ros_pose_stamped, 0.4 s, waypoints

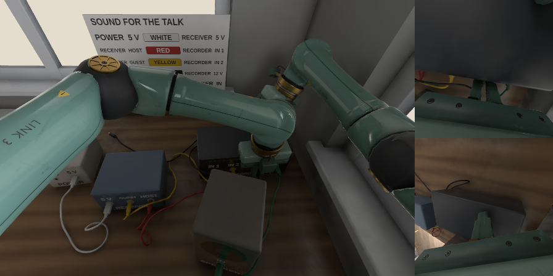R 650 -39 890, -12 38 -92, 58 -72 -38, 0. L 525 -50 828, 15 -3 -99, 30 -95 8, 10. Base. Head 13 45. Camera 190 18 1265, 70 15 -70, 22 -98 0
right_pose: {position: {x: 0.6495, y: -0.0386, z: 0.8902}, orientation: {x: -0.928, y: -0.311, z: -0.002, w: 0.204}}
right_gripper: {position: 0.0000}
left_pose: {position: {x: 0.5247, y: -0.0500, z: 0.8275}, orientation: {x: 0.985, y: 0.155, z: 0.072, w: 0.027}}
left_gripper: {position: 0.0104}
base: {forward: 0.0000, left: 0.0000, turn_left: 0.000}
head: {pan: 0.219, tilt: 0.781}

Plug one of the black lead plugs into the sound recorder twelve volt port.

right_pose: {position: {x: 0.6502, y: -0.0394, z: 0.8737}, orientation: {x: -0.929, y: -0.309, z: 0.005, w: 0.201}}
left_pose: {position: {x: 0.5257, y: -0.0489, z: 0.8270}, orientation: {x: 0.985, y: 0.154, z: 0.080, w: 0.022}}
left_gripper: {position: 0.0264}
base: {forward: 0.0001, left: -0.0002, turn_left: 0.000}
